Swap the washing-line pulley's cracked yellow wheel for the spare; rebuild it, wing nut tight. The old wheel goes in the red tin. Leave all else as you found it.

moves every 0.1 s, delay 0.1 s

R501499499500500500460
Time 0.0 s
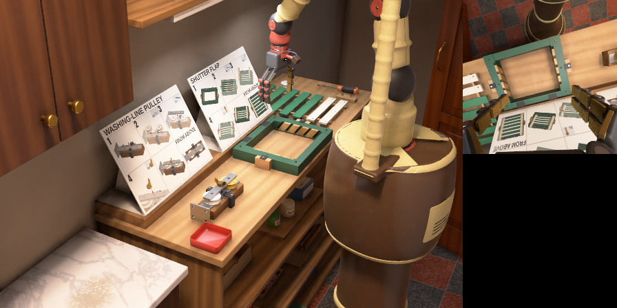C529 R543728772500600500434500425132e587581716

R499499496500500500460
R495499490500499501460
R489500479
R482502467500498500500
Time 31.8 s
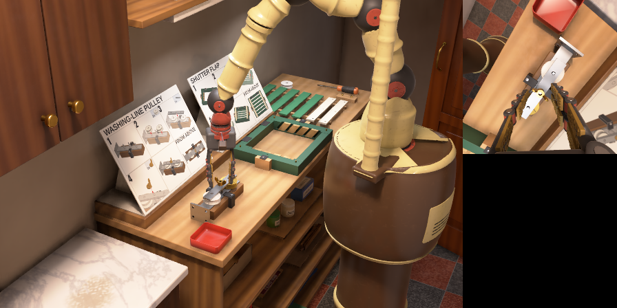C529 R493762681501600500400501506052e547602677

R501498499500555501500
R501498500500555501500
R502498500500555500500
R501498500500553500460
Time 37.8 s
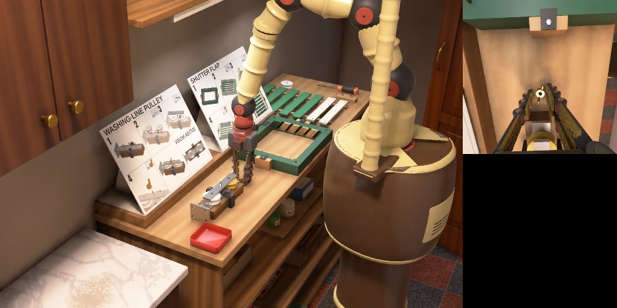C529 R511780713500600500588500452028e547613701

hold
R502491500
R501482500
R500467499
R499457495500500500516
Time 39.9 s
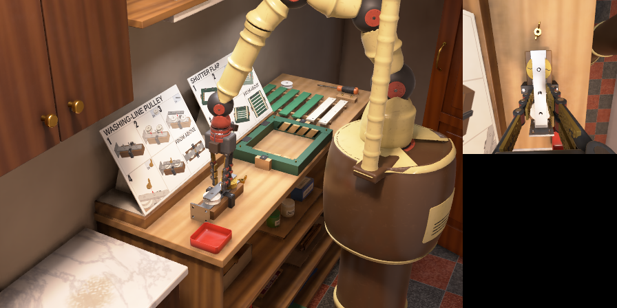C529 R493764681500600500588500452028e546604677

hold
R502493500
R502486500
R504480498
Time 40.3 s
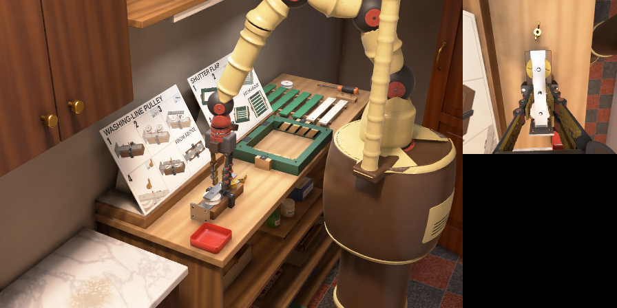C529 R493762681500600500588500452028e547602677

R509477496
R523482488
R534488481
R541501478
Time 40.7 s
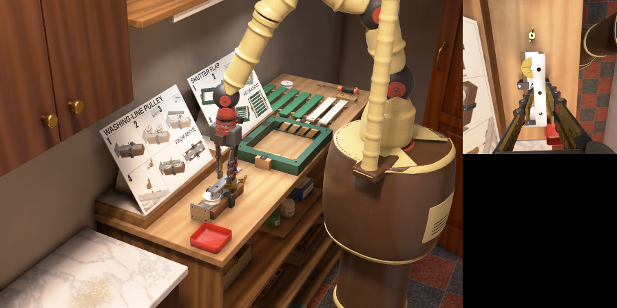C529 R502756676500600500588500452028e555595674

R540512478
R531528483
R520540489
R511541495
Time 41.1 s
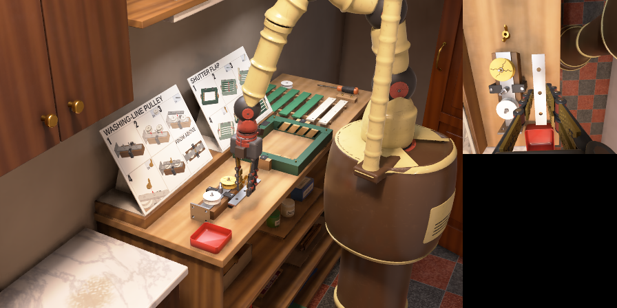C529 R515767668500600500588500452028e552601670

R505532499
R503520500
R503512500
R502507500
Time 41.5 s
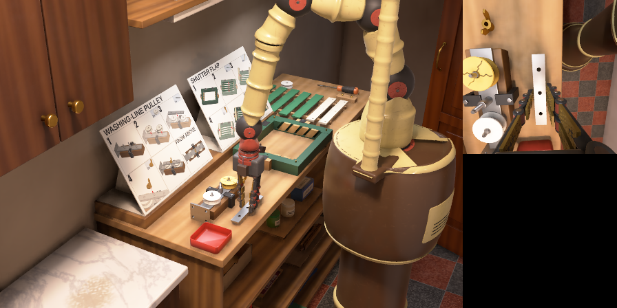C529 R516779668501600500588499452028e546609670

R501504500500500501510
R501501500500500500509
hold
hold
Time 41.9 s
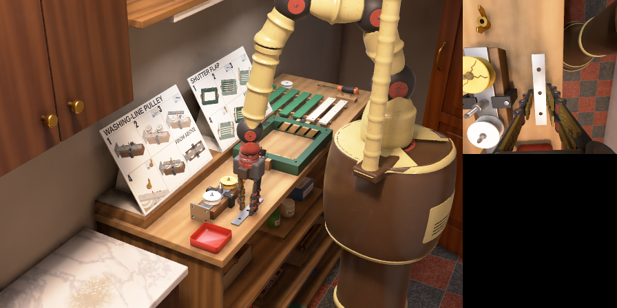C529 R516780668500600500588500452028e545610670

hold
hold
hold
hold
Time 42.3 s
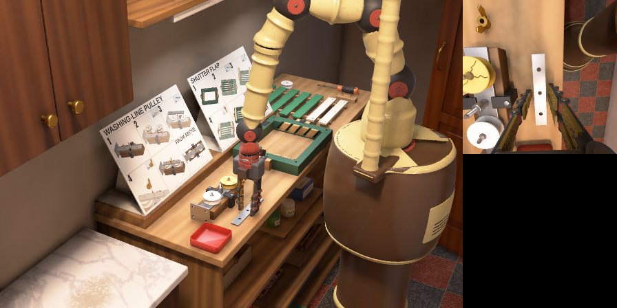C529 R516780668500600500588500452037e545610670

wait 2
R501492500
R501484500
R501472502
R499463505500500500535
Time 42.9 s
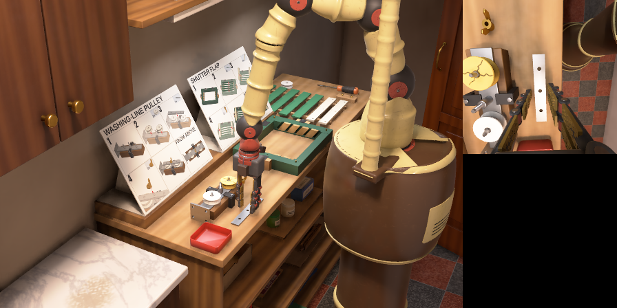C529 R516774668500600500588500452037e549605670

R494458512
R488460520
R482471530
R477484537
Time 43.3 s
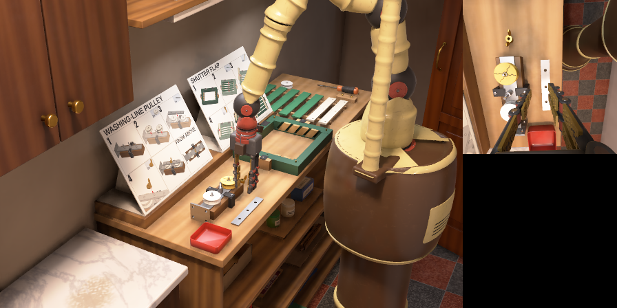C529 R510759676500600500588500452045e556595675

R475498540
R477507538
R484514527
R493516514
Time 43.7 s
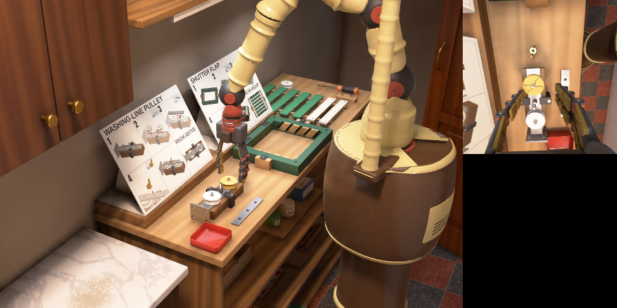C529 R500761691501600499588499452072e551600684

R499515505
R501510501501500501464
R501506500
R501503500
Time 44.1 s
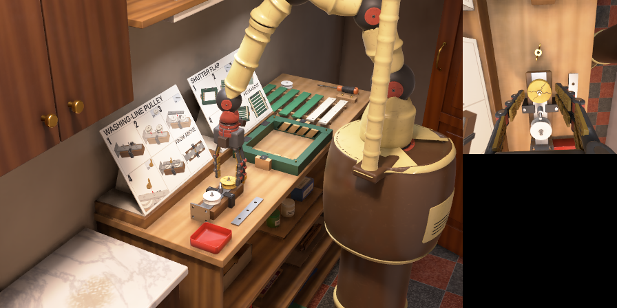C529 R500767692500600500588500452072e548604685

R502501501
hold
R502499500
hold
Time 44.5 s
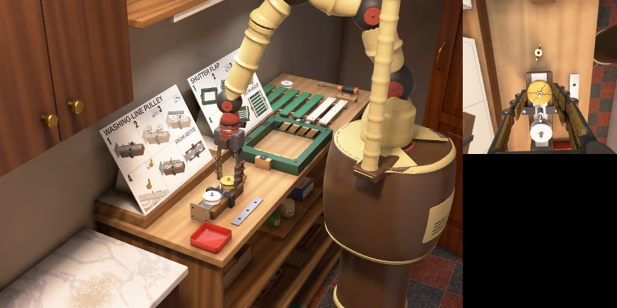C529 R500767693500600500588500452055e547605685

hold
hold
R501492500
R501484500
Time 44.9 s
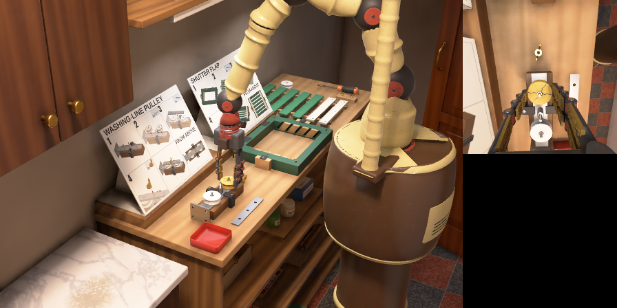C529 R500767693500600500588500452054e548604685

R502476500
R501472497
R498473485
R495478471
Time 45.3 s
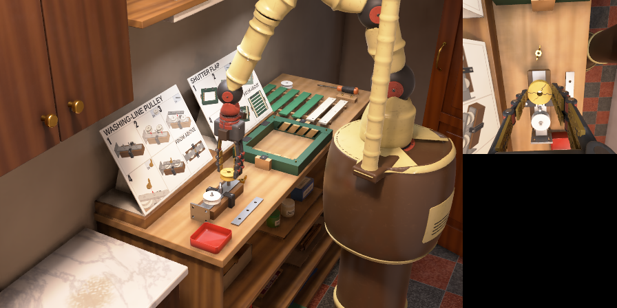C529 R499756690500600500588500452054e553597682

R493486457
R491492449499499500500
R490497446
R490498446
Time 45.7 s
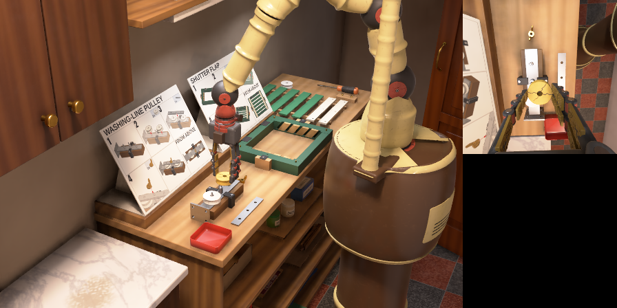C529 R495753669500600501588500453054e553596671

R491498446
R492499446499499501500
R491499446
R491500446499499500500
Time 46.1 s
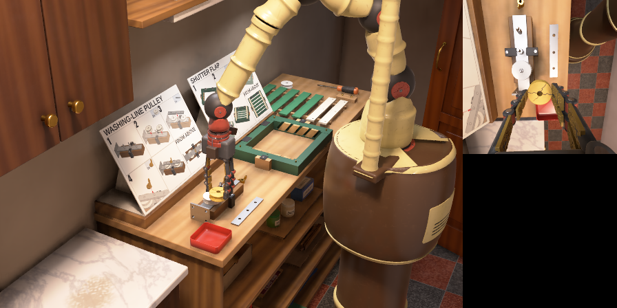C529 R491753646500600501588501453054e551598658

R491505448
R492513454
R495522469
R498526485
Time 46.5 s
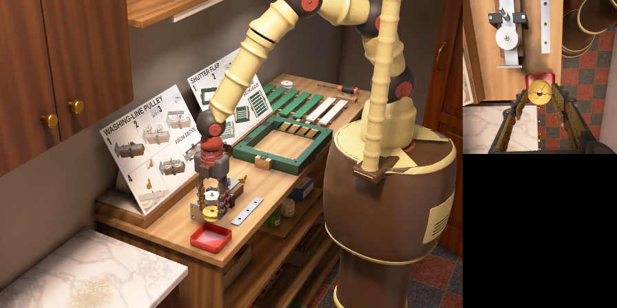C529 R488759627501600501589500454054e547605647

R500523496
R501515501
R502508501
R502504500
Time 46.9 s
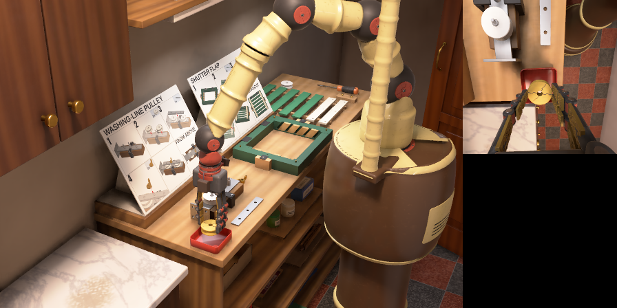C529 R487767626500600500589500454054e544610646

R501501500
hold
hold
hold
R502503501
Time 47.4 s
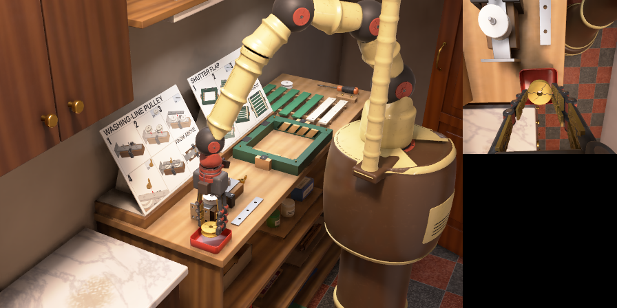C529 R487767626500600500589500454054e543611645

R502509501500499500500
R501514502
R501515502
R502512501
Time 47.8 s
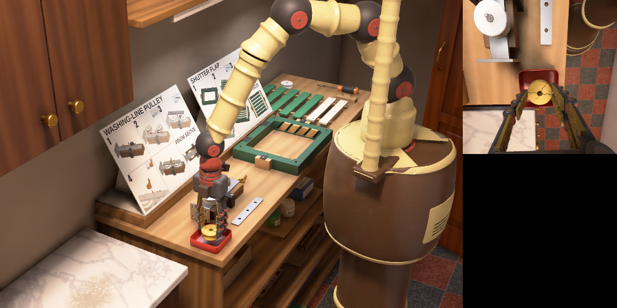C529 R487772626501600500589499455054e540615645

R502508501
R502504500500500501500
R502502500500500501510
R501500500500500500508
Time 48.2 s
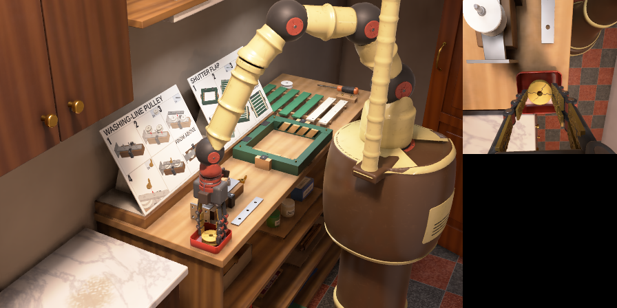C529 R487776626500600500589500455054e539617644

hold
hold
hold
hold
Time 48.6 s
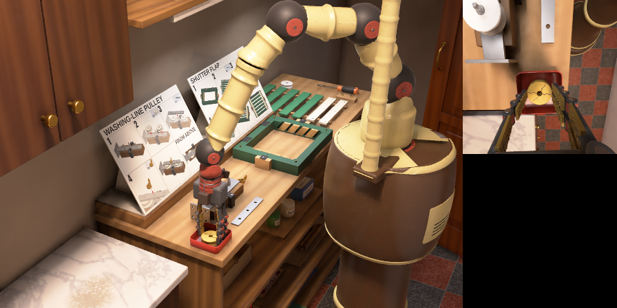C529 R487777626500600500589500455062e539617645

R502498500
hold
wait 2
R502491500
R502481501
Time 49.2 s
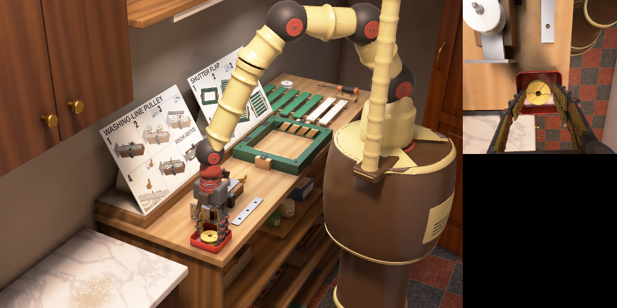C529 R487776626501600500589500455062e540617645

R502468502
R504460506500500500512
R508458517
R513462530
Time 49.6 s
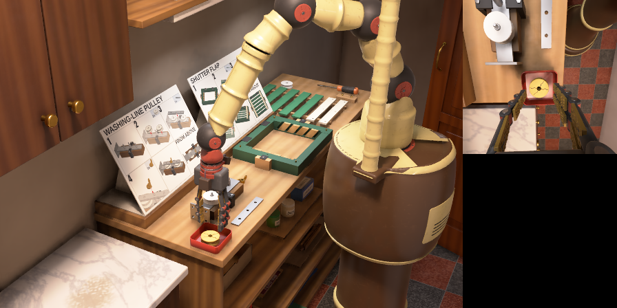C529 R489761630500600500589500455062e547605649

R518476541
R521489548
R523497551
R522498551
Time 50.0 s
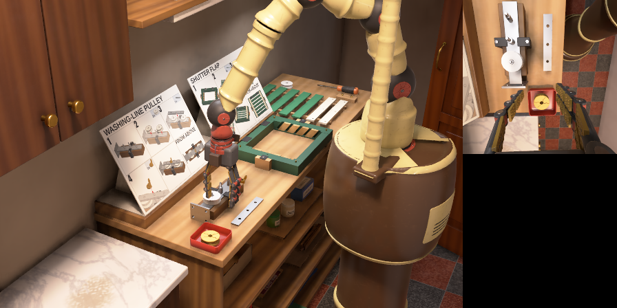C529 R496755649500600499589500455074e553597660

R523499551501501500500
R523499551
R524499552
R523499552
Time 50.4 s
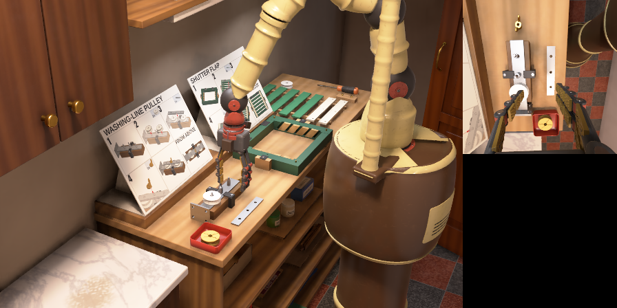C529 R505755671500600499589500454074e557594672

R523499552
R523499552
R524499552
R523499551
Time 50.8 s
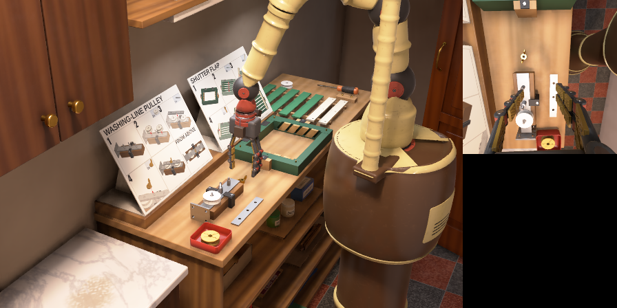C529 R514754694500600499589500454074e562592685

R523499551
R523499552
R522499553501501500500
R522499552
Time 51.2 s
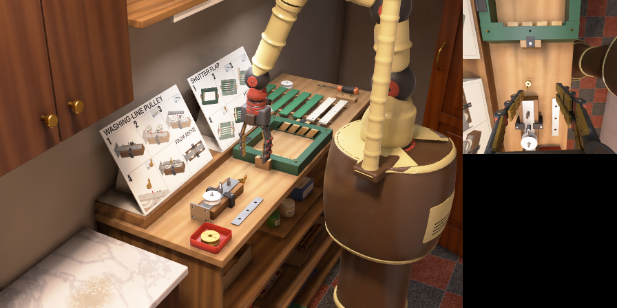C529 R523755716499600498589500453074e567592698

R522499552
R523499552
R523499552
R523499552
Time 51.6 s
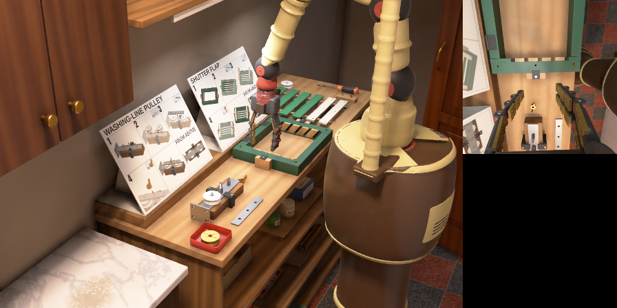C529 R532755738499600498588500453074e572593710

R523499552
R523499552502501499500
R523499552
R522499553
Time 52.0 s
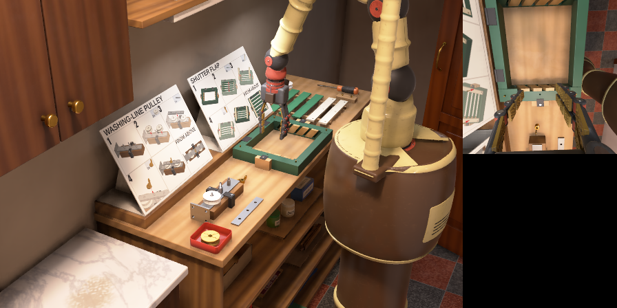C529 R541754760500600499588500453074e578595721

R523499552
R523499552
R523499552
R522499552
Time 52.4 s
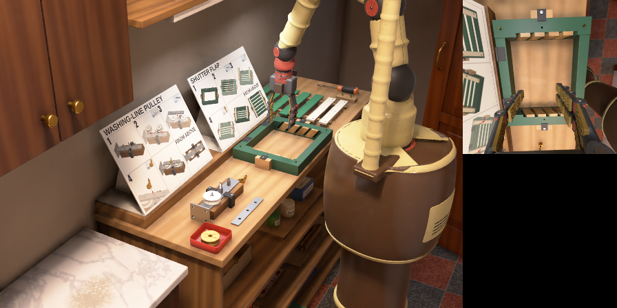C529 R550754783500600499588500452074e583599733

R522499551
R521499550
R519499544501501500500
R516499535
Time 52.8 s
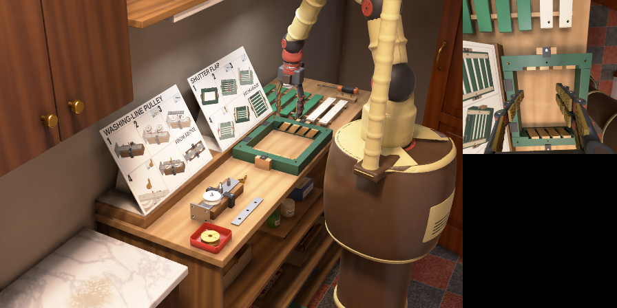C529 R559755804499600499588500452074e589604743

R511499523
R506498514
R503498507
R502498504
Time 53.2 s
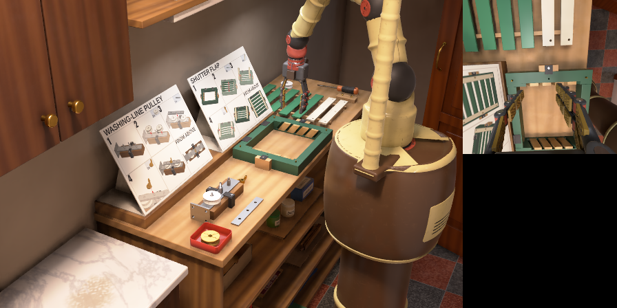C529 R562755812499600499588500452074e590607747

hold
hold
hold
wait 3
R499498497
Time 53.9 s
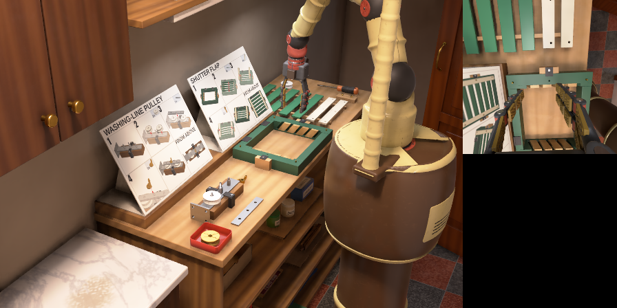C529 R562755812500600500588500452074e591607748

hold
hold
hold
B500499500
